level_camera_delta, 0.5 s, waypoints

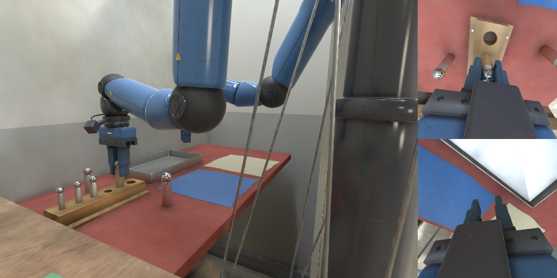R -85 150 886, 0 100 0, -29 0 96, 29. L -245 200 640, 1 100 0, 87 -1 -49, 25. Base. Camera 1082, 0 17 99, 100 -1 0

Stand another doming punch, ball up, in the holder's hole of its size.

R500500500 L500517500500500500515 B500500500
